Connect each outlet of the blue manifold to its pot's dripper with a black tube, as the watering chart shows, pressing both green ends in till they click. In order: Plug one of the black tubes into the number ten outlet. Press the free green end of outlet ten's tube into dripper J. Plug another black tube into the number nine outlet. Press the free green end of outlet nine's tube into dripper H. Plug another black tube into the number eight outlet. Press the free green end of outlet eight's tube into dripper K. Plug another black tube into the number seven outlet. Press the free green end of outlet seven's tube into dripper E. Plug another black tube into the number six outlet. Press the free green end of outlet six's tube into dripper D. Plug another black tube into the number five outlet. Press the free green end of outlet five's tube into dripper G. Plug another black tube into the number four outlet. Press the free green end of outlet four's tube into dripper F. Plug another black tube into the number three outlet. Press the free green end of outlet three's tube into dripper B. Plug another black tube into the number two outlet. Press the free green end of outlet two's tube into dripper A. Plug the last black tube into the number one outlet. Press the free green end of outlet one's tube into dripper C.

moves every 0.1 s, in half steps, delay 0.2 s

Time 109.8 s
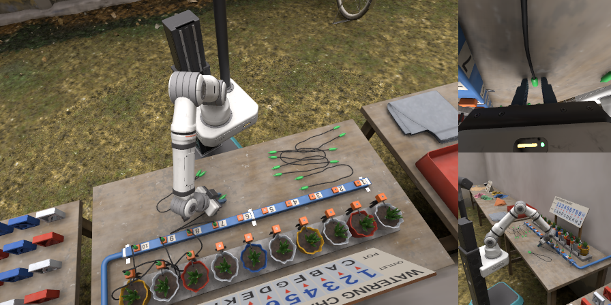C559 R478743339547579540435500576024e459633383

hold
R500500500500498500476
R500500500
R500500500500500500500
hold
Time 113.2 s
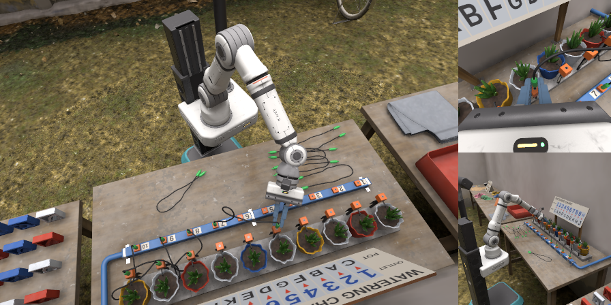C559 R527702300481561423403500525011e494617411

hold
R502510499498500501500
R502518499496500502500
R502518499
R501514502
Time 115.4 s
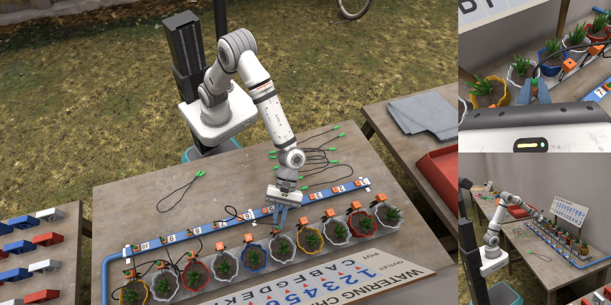C559 R527709300481559422403500524016e496619409

hold
hold
hold
hold
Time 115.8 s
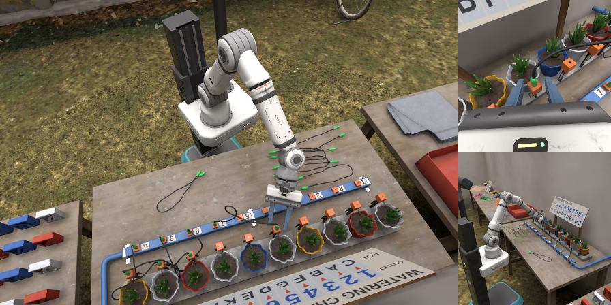C559 R527709300481559422403500524043e496619409

R500496513
R501488536502500499500
R489482562510502497500
R472482585524506494500
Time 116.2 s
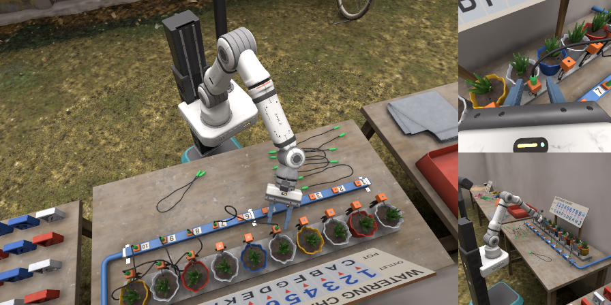C559 R527708303481560422403500524043e495617412

R450488591537508490500
R438494589543508487500
R430498582546508485500
R423504578548508484500
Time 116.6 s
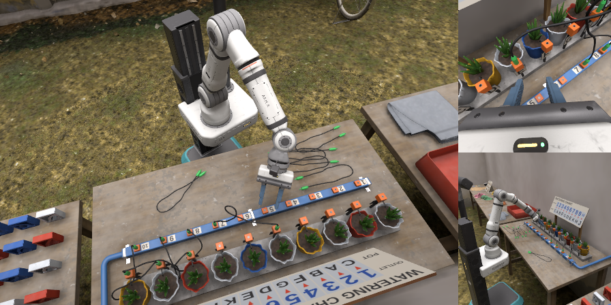C559 R515705324482580442404500530043e485610425

R417508575550508483500
R415510571550510483500
R415512567549510481500
R414516565548508480500
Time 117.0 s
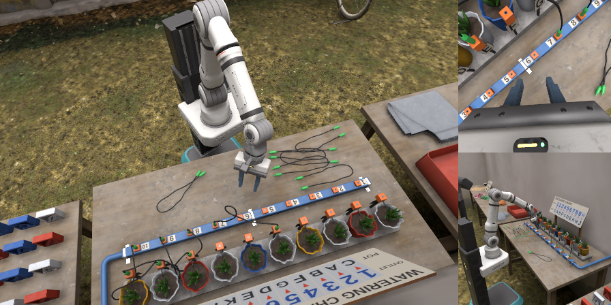C559 R499706338489595471406500535043e476607432

R414520560548508480500
R415524558548508480500
R413528554546508481500
R412532552545508479500
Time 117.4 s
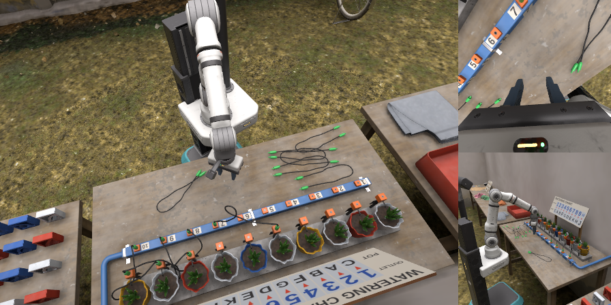C559 R478711352505599510409501541043e470607429

R415538549545510479500
R419546544544508480500
R426556540543508478500
R434566534540508477500
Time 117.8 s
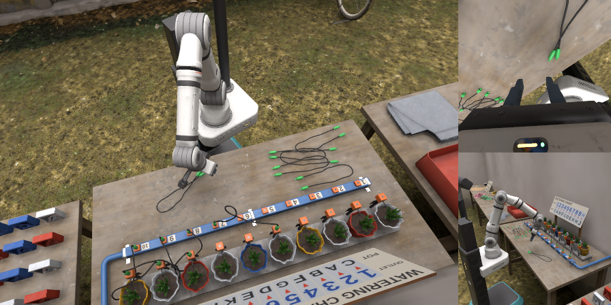C559 R460720362522589541412500547043e462612415

R450566526537506481500
R473560514528506485500
R489542506518504491500
R495518503
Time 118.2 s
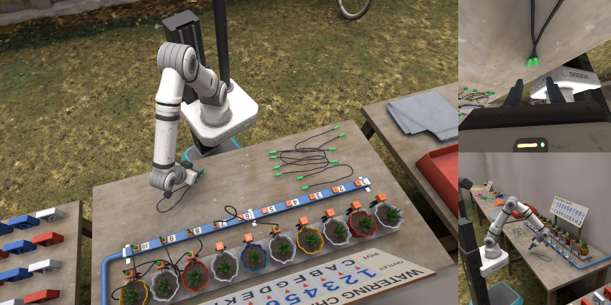C559 R451734367536572559414500552043e450624396

R499504503502500499500
hold
hold
hold
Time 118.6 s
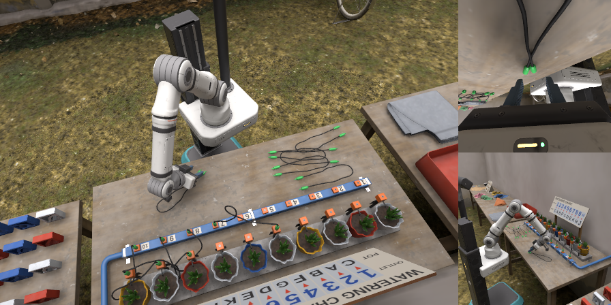C559 R451735367537571560415500552043e448626393

R500498500
R502498499
hold
hold
hold
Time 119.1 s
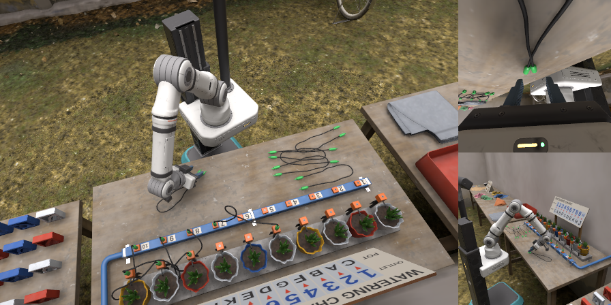C559 R451735367537571560415500552043e449626393

R501500502500500500476
R502500508
R503502510500498500500
R504502512
R503502510
R503502510500498500500
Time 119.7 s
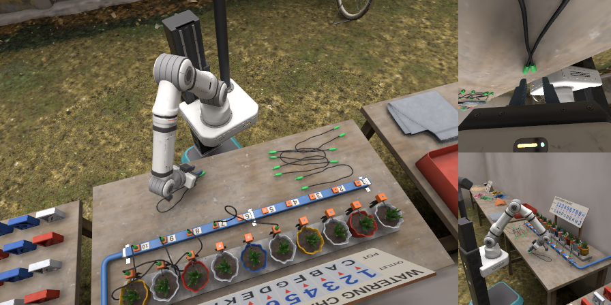C559 R451736369536571561414500551019e449625394

R504504512
R506504511
R503502510
R503502510500498500500
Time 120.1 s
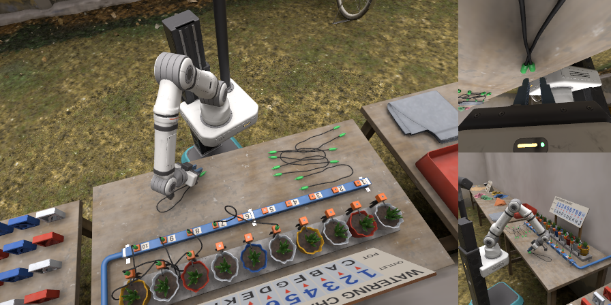C559 R452736371536571561414500550019e450625395

R504502512
R504502512
R503502510
R503502510500498500500
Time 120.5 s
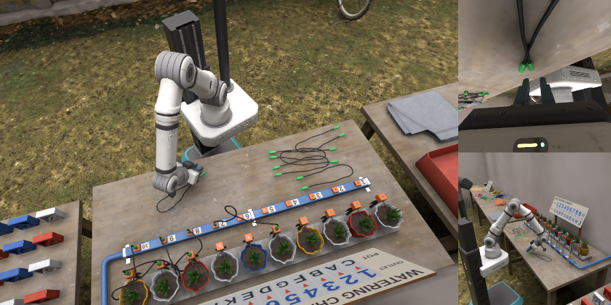C559 R453737374535571562413500550019e450624396

R505502509
R503506505
R501510502
R500512500
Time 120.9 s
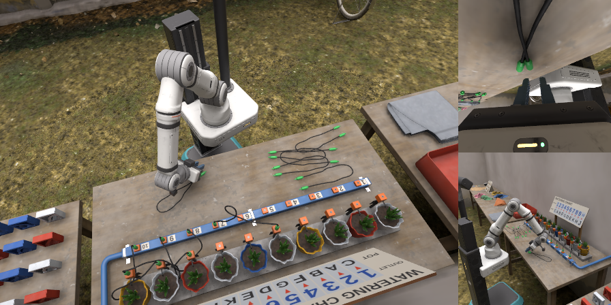C559 R454738375535571562413500549019e450624396

R500510500
R500510500
R500512500
R500512500
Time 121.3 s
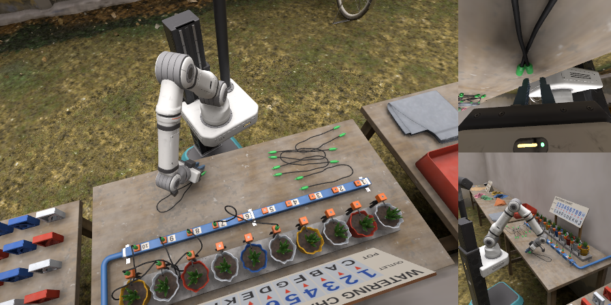C559 R454740375535571562413500549019e450625394

R500508500
R500506500
R500504500
hold
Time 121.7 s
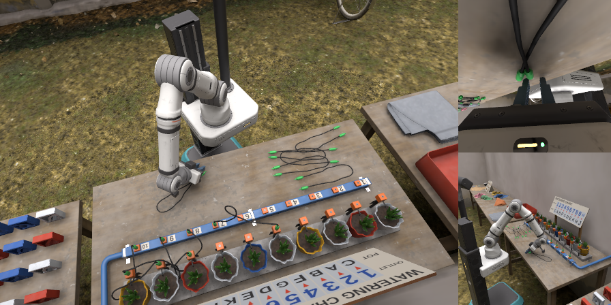C559 R454742376535570562413500549019e449626393

hold
R500500500500500500480
hold
hold
hold
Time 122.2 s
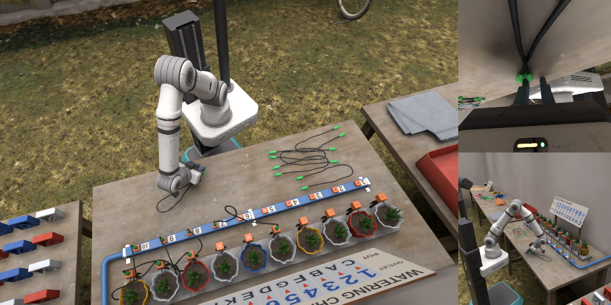C559 R454743375535571562413500549017e449626393

hold
hold
R500496500
R500484500
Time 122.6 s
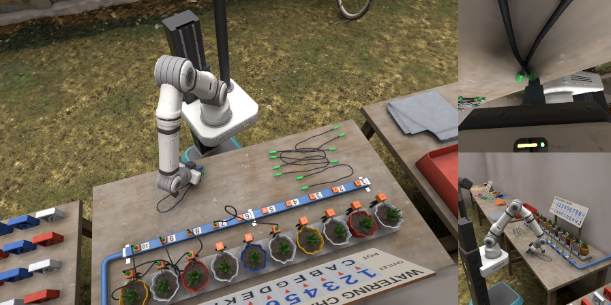C559 R454743375535571562413500549000e449626393

R504474498500502500500
R518474491498508501500
R533482481500516500500
R548492471500522500500
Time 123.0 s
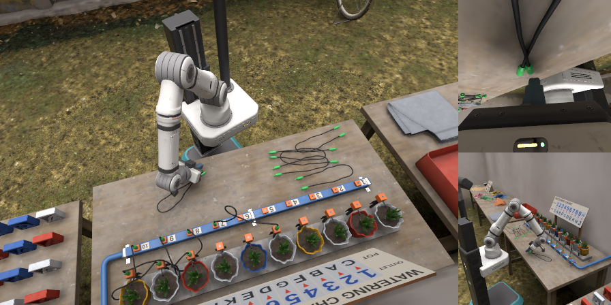C559 R456738374537571560415500552000e451624396

R551504469500524500500
R538516478500520500500
R521522489500512500500
R509522495
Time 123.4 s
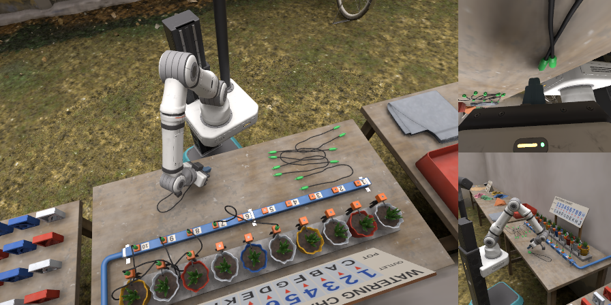C559 R466739369545571554424500565000e453624394

R504516498
R500508500
hold
hold
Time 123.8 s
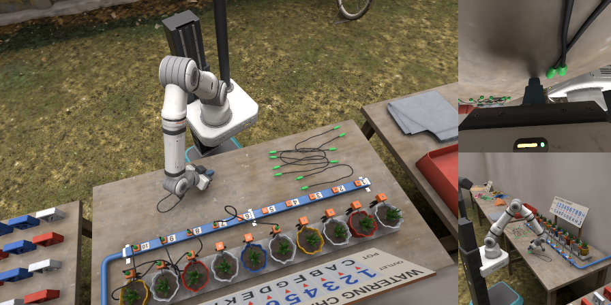C559 R466742368546571553424500565000e453626392

hold
R500500500500500500540
hold
hold
hold
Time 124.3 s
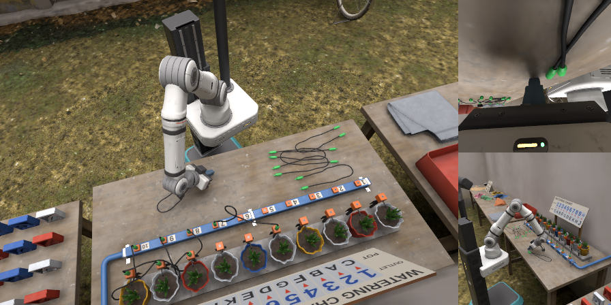C559 R466742368546571553424500565008e453626392

hold
hold
hold
hold
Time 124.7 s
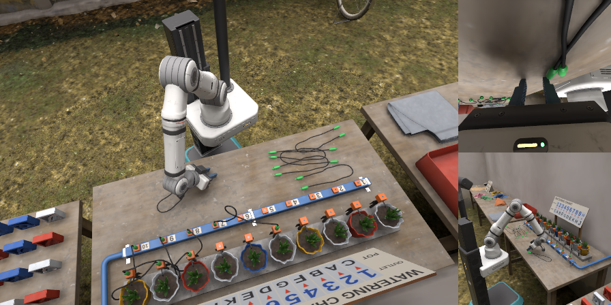C559 R466742368546571553424500565040e453626392

R499494498
R494484492
R485474485
R475474474
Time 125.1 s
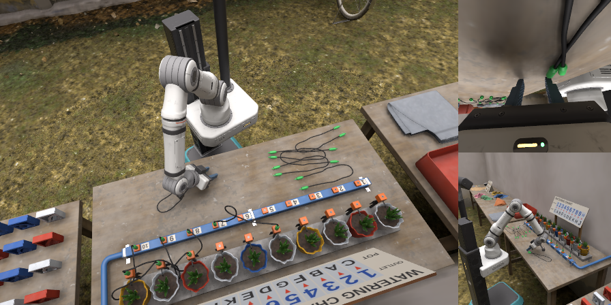C559 R465740367546571553424500566040e453626393

R473480469
R484490481
hold
R500500500
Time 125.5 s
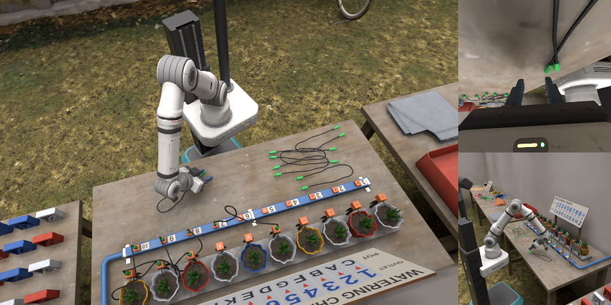C559 R461737362546571553424500565040e451626393

hold
R494498505502506499504
R475490522501524497500
R463486533501532497500
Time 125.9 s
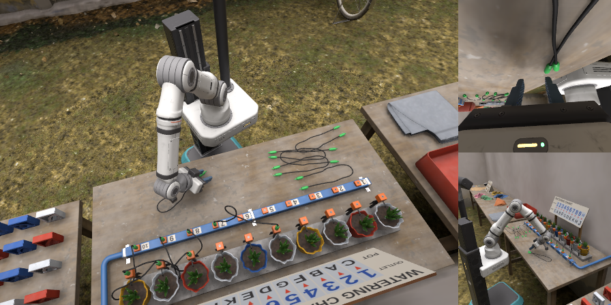C559 R461736363547571553426500567040e450626393

R476490524502522499500
R494498505
hold
hold
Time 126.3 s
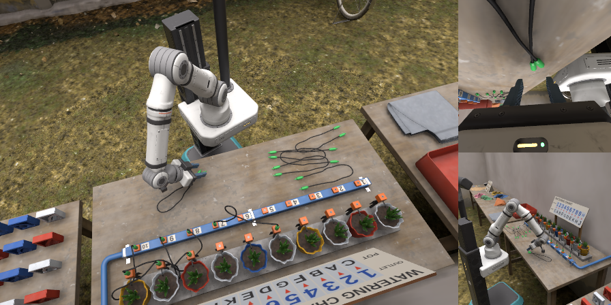C559 R456735367556570545437500578044e446623398

hold
hold
R503500501500500500475
R505502504
R507504505
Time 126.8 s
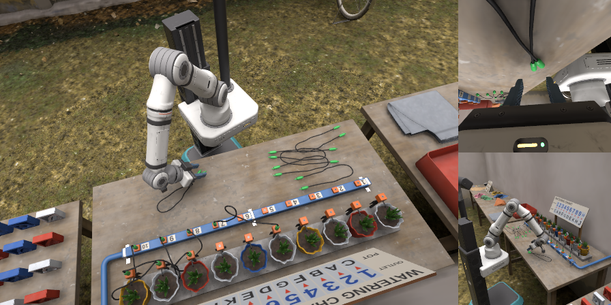C559 R456735367556570545437500578044e446623398

R508504507
R508504507
R508504507
R508504507
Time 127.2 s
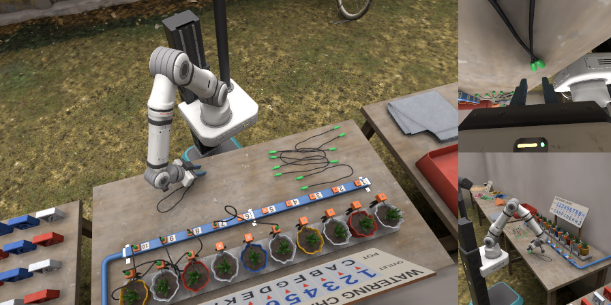C559 R457736369556570545437500578019e446623398

R508502507
R508502507
R508504507
R507504505
